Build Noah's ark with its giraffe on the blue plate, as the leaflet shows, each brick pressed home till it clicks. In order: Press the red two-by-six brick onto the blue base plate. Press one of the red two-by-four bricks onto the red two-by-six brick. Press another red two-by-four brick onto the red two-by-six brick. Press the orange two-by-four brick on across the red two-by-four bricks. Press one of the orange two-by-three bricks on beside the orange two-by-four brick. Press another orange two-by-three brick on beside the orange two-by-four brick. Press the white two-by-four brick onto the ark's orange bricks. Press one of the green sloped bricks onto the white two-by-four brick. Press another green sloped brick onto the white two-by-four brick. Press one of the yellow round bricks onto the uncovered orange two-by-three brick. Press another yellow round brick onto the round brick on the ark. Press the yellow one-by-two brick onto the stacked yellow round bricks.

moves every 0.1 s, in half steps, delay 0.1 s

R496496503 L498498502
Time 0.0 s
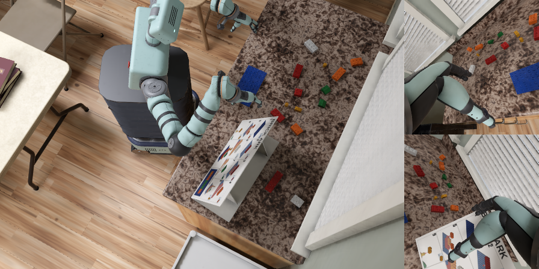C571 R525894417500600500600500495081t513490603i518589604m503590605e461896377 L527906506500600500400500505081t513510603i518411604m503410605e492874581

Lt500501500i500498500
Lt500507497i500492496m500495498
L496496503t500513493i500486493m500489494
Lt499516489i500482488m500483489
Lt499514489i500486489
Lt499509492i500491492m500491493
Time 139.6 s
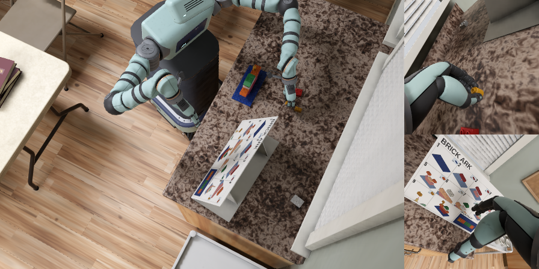C571 R470894405500600500568500427081t513490603i518589604m503590605e396896421 L576954444500600500471500596008t513470604i518447605m504450605e576913540

L500490503
hold
hold
Lt500489496
hold
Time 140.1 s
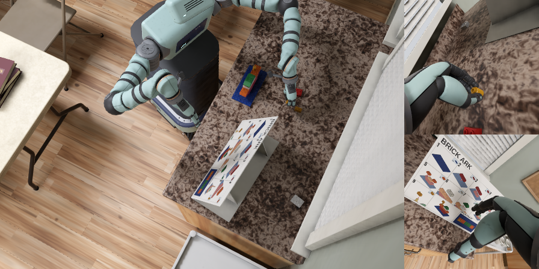C571 R471894405500600500568500427081t513490603i518589604m503590605e396896421 L576953444500600500471500596008t513470604i518448605m503451605e576912540

hold
L498496503
hold
Lt501489496i499508497m500505498
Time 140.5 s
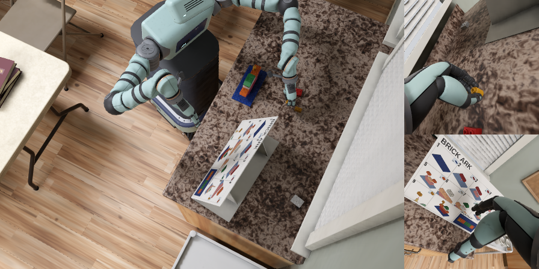C571 R470894405500600500568500427081t513490603i518589604m503590605e396896421 L576953444500600500471500596008t513470604i518448605m503450605e576911540

hold
Lt501488496
hold
L492496511500498500500
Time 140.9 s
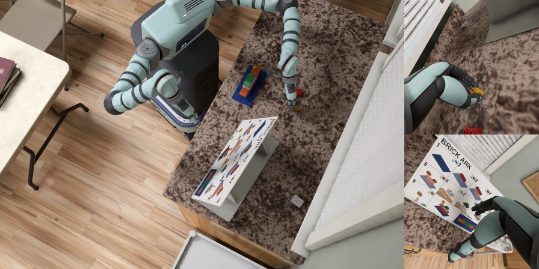C571 R470894405500600500568500427081t513490603i518589604m503590605e396896421 L576953444500600500471500596008t513470604i518448605m503451605e576911540

L480492525498494499500
L463484542497490500500
L448474559499486502500
L440466568500484500500t501486495i499509497m501505498
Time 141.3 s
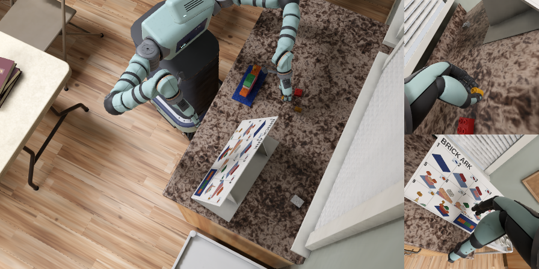C571 R471894405500600500568500427081t513490603i518589604m503590605e396896421 L570951450500600499465501594008t513470604i518448605m503451605e577909545

L437462571498484499500
L435460571498484499500
L435460571500484500500
L437460571502484501500
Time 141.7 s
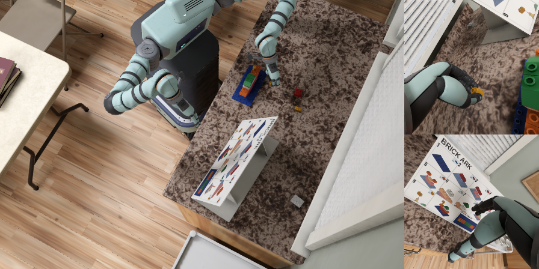C571 R470894405500600500568500427081t513490603i518589604m503590605e396896421 L556943466502600497454503589008t513470604i517448605m503451605e577900555

L437460571500484500500
L441468566500484500500
L449482557500486500500
L465498539502490501500
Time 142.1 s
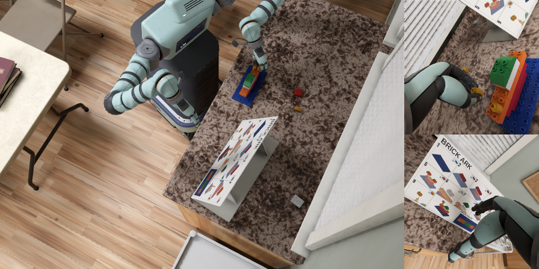C571 R470894405500600500568500427081t513490603i518589604m503590605e396896421 L543937480503600496444505582008t513470604i517448605m503451605e574890561

L483512517
L494514505
L498508503500500500500
L499500504
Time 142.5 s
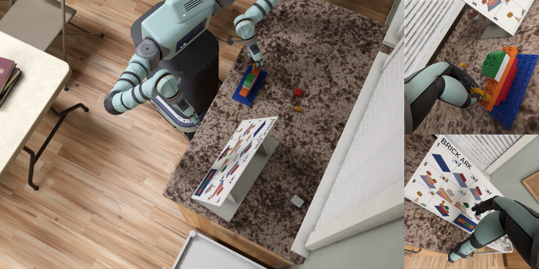C571 R471894405500600500568500427081t513490603i518589604m503590605e396896421 L540939483502600497441504581008t513470604i517448605m503451605e573888561

hold
hold
L499498502
L500502500503500500500
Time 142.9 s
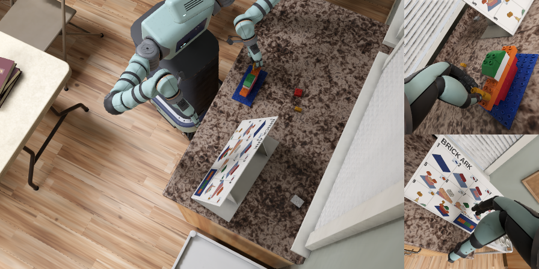C571 R470894405500600500568500427081t513490603i518589604m503590605e396896421 L540939484502600497441504581008t513470604i517448605m503451605e573888561

L500506503
L500510503
hold
L498502503
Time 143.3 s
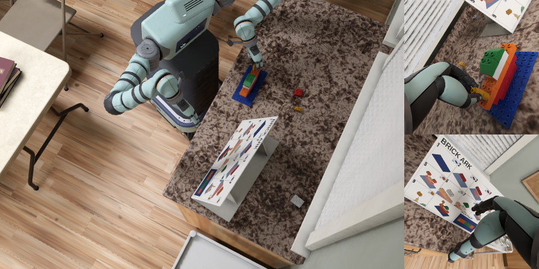C571 R470894405500600500568500427081t513490603i518589604m503590605e396896421 L540941484503600498441503581008t513470604i517448605m503451605e573889560

hold
hold
L500502503
L500504503
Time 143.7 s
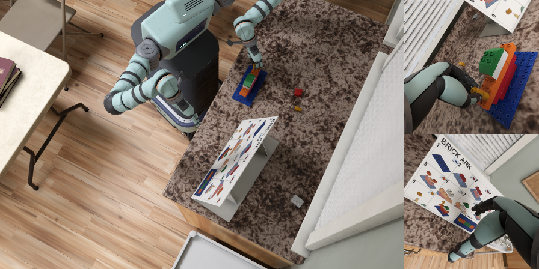C571 R470894405500600500568500427081t513490603i518589604m503590605e396896421 L540941484503600498441503581008t513470604i517448605m503451605e573889560

L499504502
L499506502
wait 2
L500502503t501490497i500507498m500504499
L500496503t500497499i500502499m500501499
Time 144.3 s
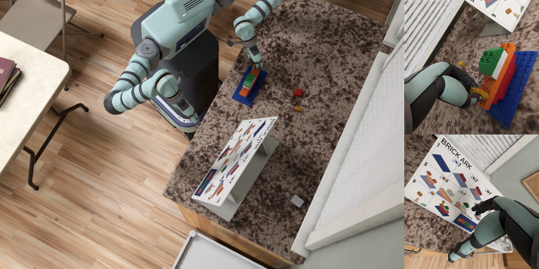C571 R470894405500600500568500427081t513490603i518589604m503590605e396896421 L540942484503600498441504581008t513470604i517448605m503451605e574889560

Lt500501500i500499500m500499500
Lt500501500i500499500m500499500
L498496503t500501500i500498500m500498500
L498492503t500502500i500497500m500497500
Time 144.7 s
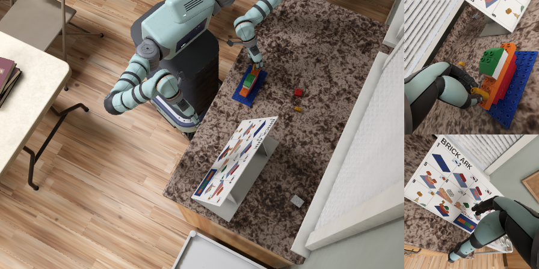C571 R471894405500600500568500427081t513490603i518589604m503590605e396896421 L540941484503600498441503581011t513472604i518446605m503450605e574889560

L499478502t500507500i500494500m500492500
L502462501t500511500i500490500m500489500
L508462496500506500500i500493500
L518472486500514500500t500506500i500498500
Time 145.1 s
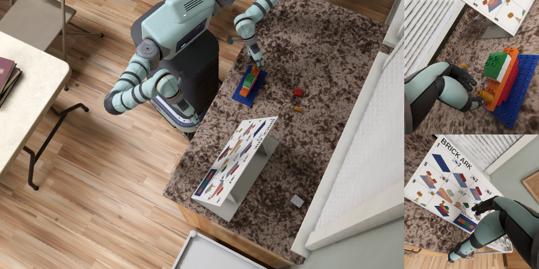C571 R470894405500600500568500427081t513490603i518589604m503590605e396896421 L540936483503600498441503581028t512480604i518438605m503440605e573887561

L534488470500524500500
L547500458500532500500
L556510452499534502500e517542497
L560516447499534502500
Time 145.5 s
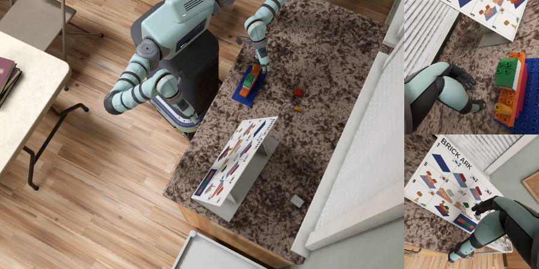C571 R470894405500600500568500427081t513490603i518589604m503590605e396896421 L547934477502600498456502590033t512483604i518438605m503437605e575892563

L560520447500536500500
L558522446500536500500
L558524446498534499500
L558526446498534499500
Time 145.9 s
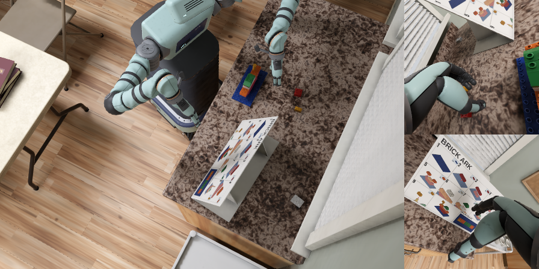C571 R471894405500600500568500427081t513490603i518589604m503590605e396896421 L562939463500600499485501599033t512484604i518438605m503437605e578902559

L558530446500534500500
L557530447500534500500
L557530447500534500500
L555530446500534500500
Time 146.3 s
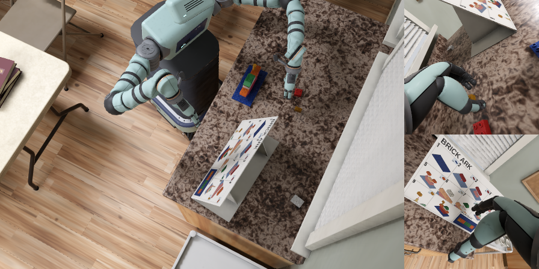C571 R471894405500600500568500427081t513490603i518589604m503590605e396896421 L575946450499600500511501599033t512484604i518438605m503437605e578912548

L549530452500534497500
L541526460500534497500
L530520472500528500500
L517512483500520500500
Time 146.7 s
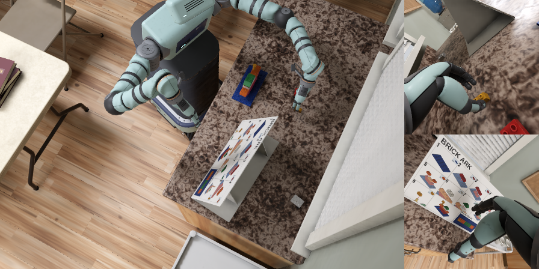C571 R471894405500600500568500427081t513490603i518589604m503590605e396896421 L586953440499600500536500593033t512484604i518438605m503437605e572920530

L505504493500512497500
hold
hold
L499496504
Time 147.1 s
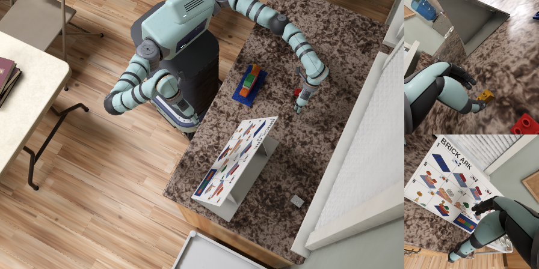C571 R470894405500600500568500427081t513490603i518589604m503590605e396896421 L588954438500600500543500590033t512484604i518438605m503437605e567920522

hold
hold
hold
hold
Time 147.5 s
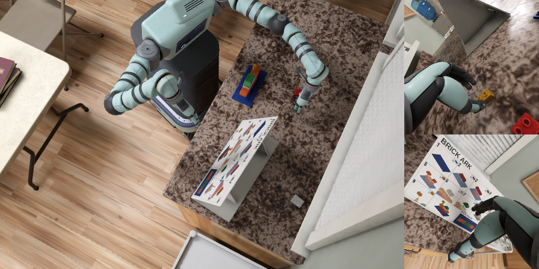C571 R470894405500600500568500427081t513490603i518589604m503590605e396896421 L588954438500600500543500590033t512484604i518438605m503437605e567920522

hold
L495498507
hold
hold
L499496504
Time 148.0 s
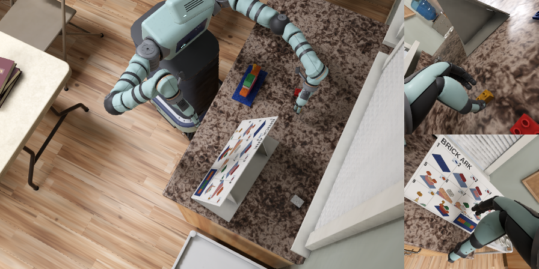C571 R470894405500600500568500427081t513490603i518589604m503590605e396896421 L587954438500600500543500590033t512484604i518438605m503437605e567920523

hold
L498504503t500495500i500503500m500505500
L498518503
L498526503t500495500i500503500m500505500
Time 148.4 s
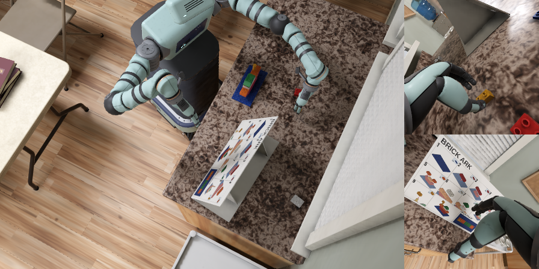C571 R470894405500600500568500427081t513490603i518589604m503590605e396896421 L588955438500600500543500590032t512483604i518439605m503438605e567921523

L498528506t500496500i500503500m500505500
L498522506t500497500i500503500m500505500
L499512504t500497500i500503500m500505500
L498504503t500497500i500503500m500505500
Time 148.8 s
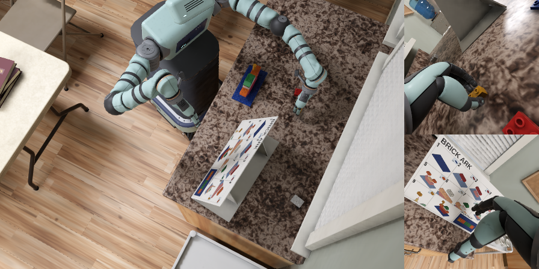C571 R471894405500600500568500427081t513490603i518589604m503590605e396896421 L588961438500600500543500590021t513477604i518443605m503445605e568924523

Lt500496500i500503500m500505500
Lt500496500i500503500m500505500
Lt500501500i500503501m501500500
Li500503501
